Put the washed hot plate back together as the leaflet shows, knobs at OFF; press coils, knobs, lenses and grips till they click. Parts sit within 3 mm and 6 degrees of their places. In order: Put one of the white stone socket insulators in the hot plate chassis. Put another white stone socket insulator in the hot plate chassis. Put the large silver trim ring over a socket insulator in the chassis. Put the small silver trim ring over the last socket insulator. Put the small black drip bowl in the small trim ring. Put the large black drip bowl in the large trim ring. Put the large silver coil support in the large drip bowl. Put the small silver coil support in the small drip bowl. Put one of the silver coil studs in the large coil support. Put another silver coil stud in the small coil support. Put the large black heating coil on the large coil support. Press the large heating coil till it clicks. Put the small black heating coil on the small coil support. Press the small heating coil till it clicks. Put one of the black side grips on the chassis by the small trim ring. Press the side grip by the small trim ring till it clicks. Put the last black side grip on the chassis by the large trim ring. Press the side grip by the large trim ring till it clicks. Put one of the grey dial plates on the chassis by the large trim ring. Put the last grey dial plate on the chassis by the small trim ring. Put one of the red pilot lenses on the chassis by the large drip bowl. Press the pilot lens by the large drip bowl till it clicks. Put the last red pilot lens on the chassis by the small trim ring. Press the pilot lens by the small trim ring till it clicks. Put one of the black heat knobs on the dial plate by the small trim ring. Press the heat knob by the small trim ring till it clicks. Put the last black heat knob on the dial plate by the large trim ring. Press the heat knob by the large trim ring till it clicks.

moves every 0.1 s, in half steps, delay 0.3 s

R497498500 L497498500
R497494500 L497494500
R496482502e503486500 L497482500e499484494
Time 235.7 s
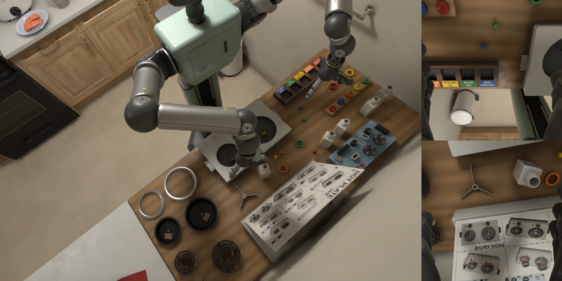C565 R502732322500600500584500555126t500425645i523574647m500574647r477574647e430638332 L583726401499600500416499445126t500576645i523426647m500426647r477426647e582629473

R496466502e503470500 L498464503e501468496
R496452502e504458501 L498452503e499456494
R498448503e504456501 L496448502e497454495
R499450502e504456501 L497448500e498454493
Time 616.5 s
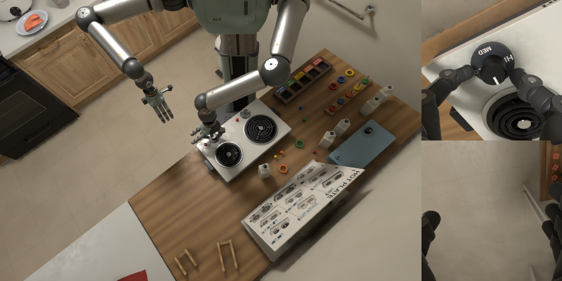C565 R399755405500600500552500414115t500433645i523566647m500566647r477566647e353658456 L461775375498600500599501513038t500529645i523397629m500473647r477397629e529669383

L613470489500522500500
L627490488500524500500
L631500489501524498500e612484497
L630500487501524498500e609482507
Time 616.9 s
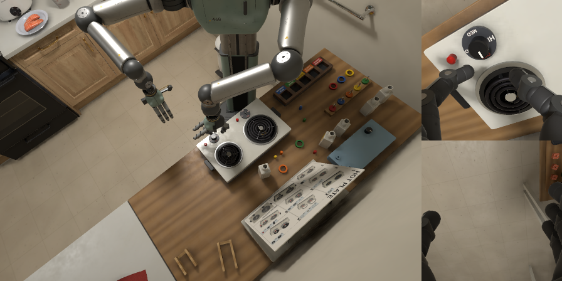C565 R399755405500600500552500414115t500433645i523566647m500566647r477566647e353658456 L470762374498600500600502507037t500528645i523397629m500473647r477397629e539660380

L628500489501522498500e609480514
L627498491500522500500e604482523
L627500491500522500500
L628502489501522498500
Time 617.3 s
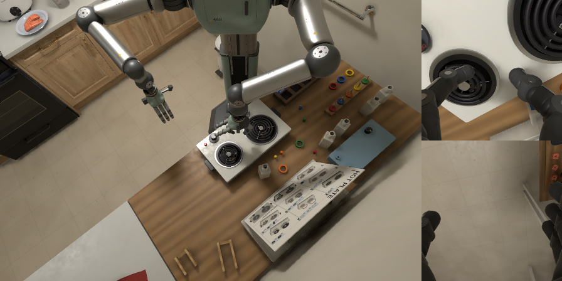C565 R400755405500600500552500414115t500433645i523566647m500566647r477566647e353658456 L497761371498600500599502489037t500528645i523397629m500473647r477397629e564656380

L632500487501524498500
L628498489500524500500e588490549
L629498492498522499500e585488554
L626498495498522499500
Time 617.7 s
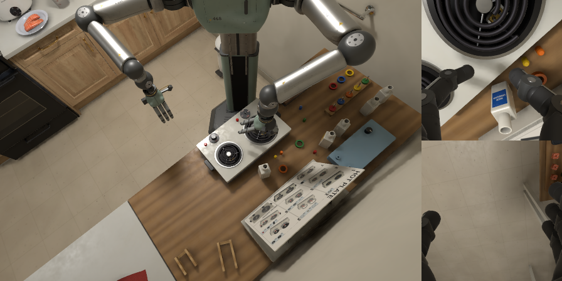C565 R399755405500600500552500414115t500433645i523566647m500566647r477566647e353657456 L528761368498600501596502471037t500528645i523397629m500473647r477397629e593652389

L628500499500524500500e582514567
L630500503501524498500
L633500508501524498500
L627498511500524500500e561512574
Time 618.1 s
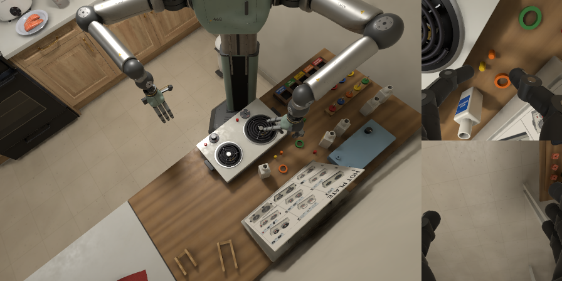C565 R400754405500600500552500414115t500433645i523566647m500566647r477566647e353657456 L555761366498600500589502455037t500528645i523397629m500473647r477397629e613652403

L627498516500524500500e555518576
L628500522500522497500e549514574
L625500522500522497500e535510566
L624498521500524500500e527506559
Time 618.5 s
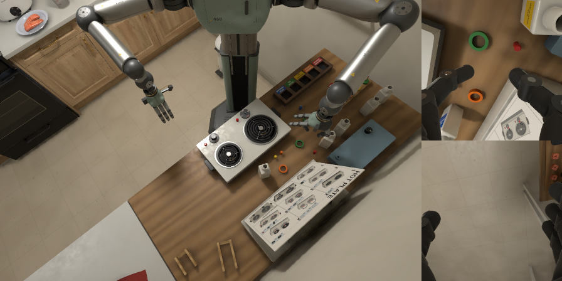C565 R400754405500600500552500414115t500433645i523566647m500566647r477566647e353657456 L583761367498600501580502439037t500528645i523397629m500473647r477397629e627655420

L624498521500524500500
L628498522500524500500
L624498521498522499500
L624502521500524497500
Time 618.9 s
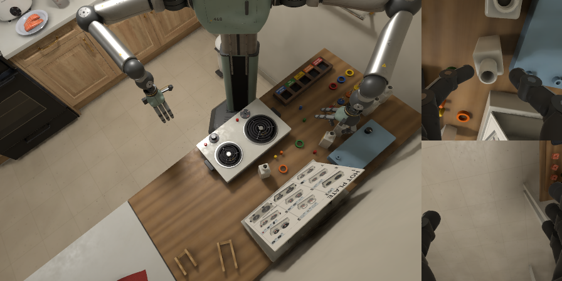C565 R400754405500600500552500414115t500433645i523566647m500566647r477566647e353658456 L611761371498600501568502427037t500528645i523397629m500473647r477397629e634657435

L611522521501524498500
L592542516500522500500
L558564510498514499500
L519568502500506497500
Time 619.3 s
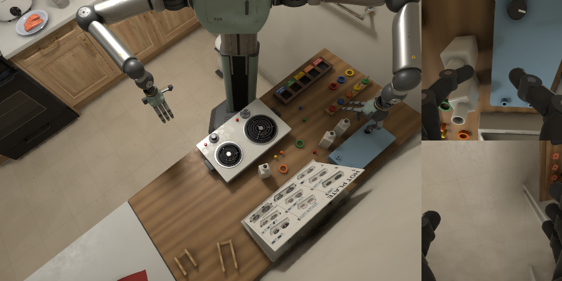C565 R400754405500600500552500414115t500433645i523566647m500566647r477566647e353658456 L635761375499600501556502417037t500528645i523397629m500473647r477397629e637659441

L499544502500502497500
hold
hold
L498496503
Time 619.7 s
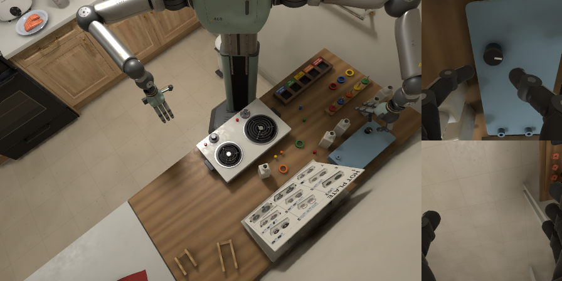C565 R400754405500600500552500414115t500433645i523566647m500566647r477566647e353658456 L649774377499600502547502412037t500528645i523397629m500473647r477397629e635661436

L498500503
L497514500500502500500
L496528499499504502500
L497530500499504502500
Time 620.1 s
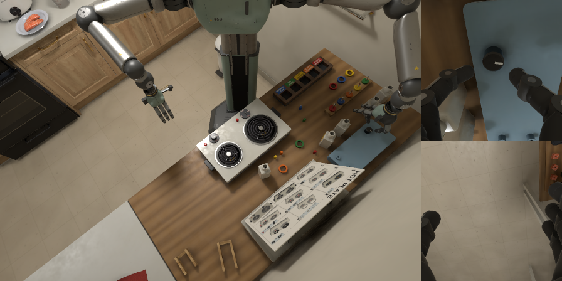C565 R400754405500600500552500414115t500433645i523566647m500566647r477566647e353658456 L648776377500600501547501412037t500528645i523397629m500473647r477397629e635661436

L498524503
L498518503
L499516504
L500508503498500499500
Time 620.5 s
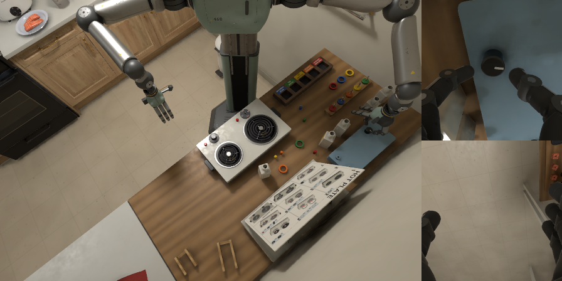C565 R400754405500600500552500414115t500433645i523566647m500566647r477566647e353658456 L648781376499600501545502411037t500528645i523397629m500473647r477397629e634662433

hold
L499498502
hold
hold
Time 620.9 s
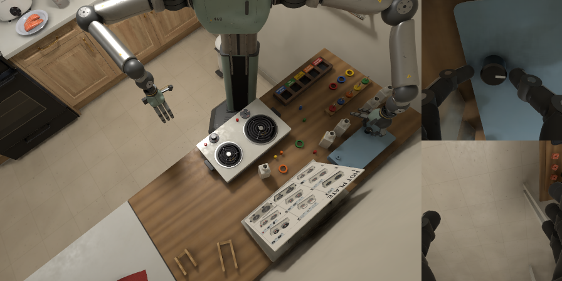C565 R400754405500600500552500414115t500433645i523566647m500566647r477566647e353658456 L648785377499600501545501411037t500528645i523397629m500473647r477397629e633664432

hold
L498498503
L496498502
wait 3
Lt500493500m500510500
hold
hold
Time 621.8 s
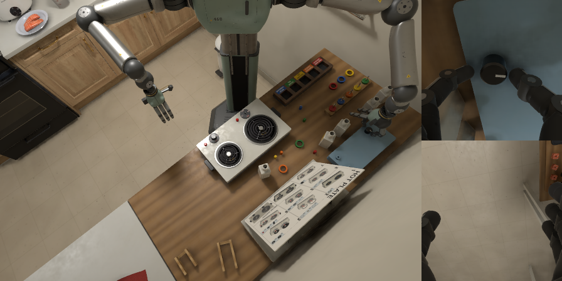C565 R400754405500600500552500414115t500433645i523566647m500566647r477566647e353658456 L647785376499600501545501411037t500528645i523397629m500473647r477397629e633664432

Lm500505499
Lt500495500m500508498
Lt500493500m500511497
Lt500491499m500513496
Lt500490498m500514495
Lt500489497
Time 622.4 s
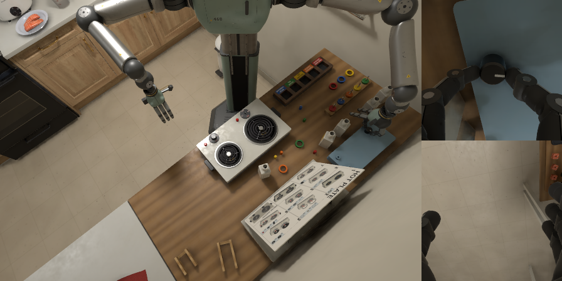C565 R400754405500600500552500414115t500433645i523566647m500566647r477566647e353658456 L647785376499600501545501411024t500523646i523397629m500481647r477397629e633664432

Lt500489495
hold
hold
L498474503
L498446503
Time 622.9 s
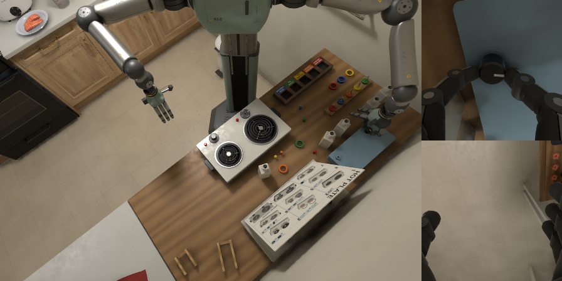C565 R400754405500600500552500414115t500433645i523566647m500566647r477566647e353658456 L647785376499600501545501411023t500521645i523397629m500481647r477397629e633664432

L492412501
L481392495500498500500
L448410482
L412440466502496501500
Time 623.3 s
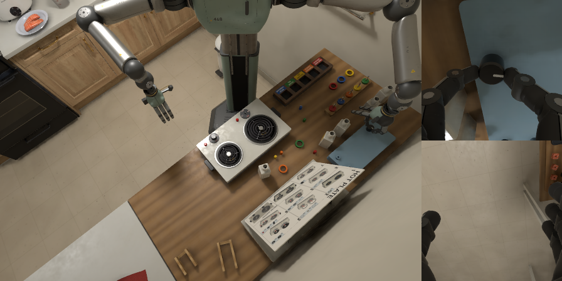C565 R400754405500600500552500414115t500433645i523566647m500566647r477566647e353658456 L647774376499600500545501411023t500521645i523397629m500480647r477397629e635661438

L389464456502496501500
L385478455500496500500
L382484463500496500500
L377486475500494500500
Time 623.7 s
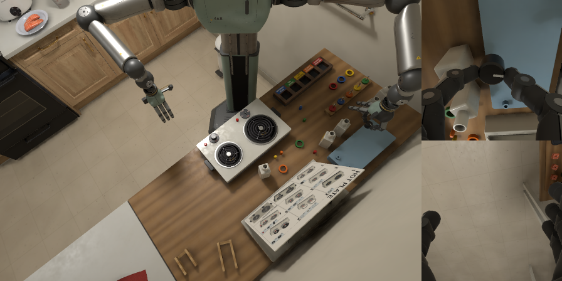C565 R400754405500600500552500414115t500433645i523566647m500566647r477566647e353658456 L631760370499600500547501412023t500521645i523397629m500480647r477397629e635658437

L377492492
L379498504499496502500
L377504520499496502500e480496461
L382510534499496502500
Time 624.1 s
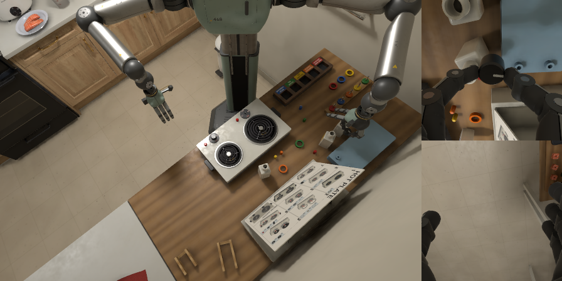C565 R400754405500600500552500414115t500433645i523566647m500566647r477566647e353658456 L605758364499600501550501414023t500521645i523397629m500480647r477397629e631657427

L386512545499496502500
L388514552500494503500
L388514555
L390514556500496500500e455508441
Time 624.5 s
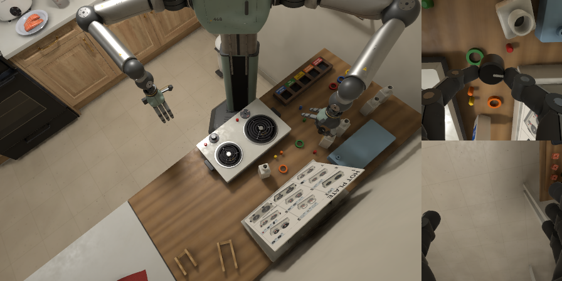C565 R400754405500600500552500414115t500433645i523566647m500566647r477566647e353658456 L579760370499600500553500415023t500521645i523397629m500480647r477397629e627658419

L388514555500496500500e447510435
L385514555499496502500e435514431
L391516554499496502500e431518433
L387514556500494503500e413518429
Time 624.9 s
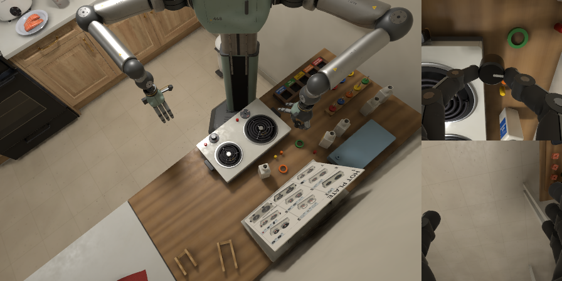C565 R400754405500600500552500414115t500433645i523566647m500566647r477566647e353657456 L554763382498600500556501417023t500521645i523397629m500480647r477397629e617660407

L389514557
L390514556500496500500
L390514556499496502500
L391514554499494502500e373518451
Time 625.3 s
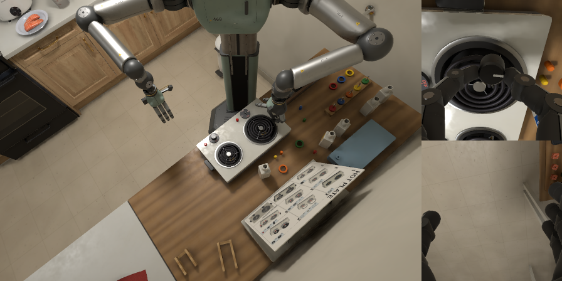C565 R399754405500600500552500414115t500433645i523566647m500566647r477566647e353657456 L531766394498600500559501419023t500521645i523397629m500480647r477397629e599664392

L407512547e380500462
L426508539500498503500e405502479
L460504522500498503500
L490500510
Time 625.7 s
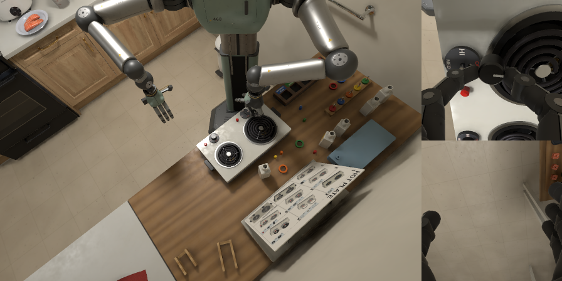C565 R399755405500600500552500414115t500433645i523566647m500566647r477566647e353657456 L508770405498600499561501421023t500521645i523397629m500480647r477397629e572668382

hold
hold
hold
hold
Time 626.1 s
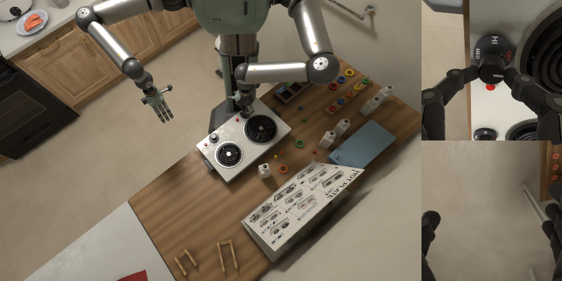C565 R399754405500600500552500414115t500433645i523566647m500566647r477566647e353658456 L502770408497600499562502422023t500521645i523397629m500480647r477397629e566669381

L502500501
L503500500
hold
hold
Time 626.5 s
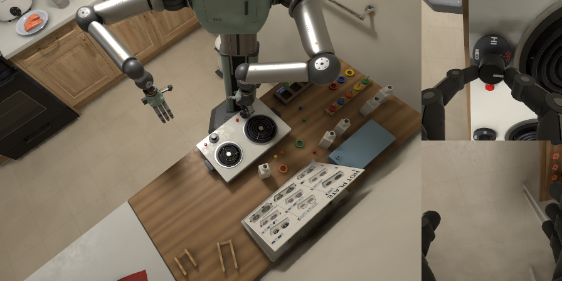C565 R399755405500600500552500414115t500433645i523566647m500566647r477566647e353658456 L502770408497600499562502421023t500521645i523397629m500480647r477397629e566669381

hold
hold
L504504501503500502500
L506508502503500505500
hold
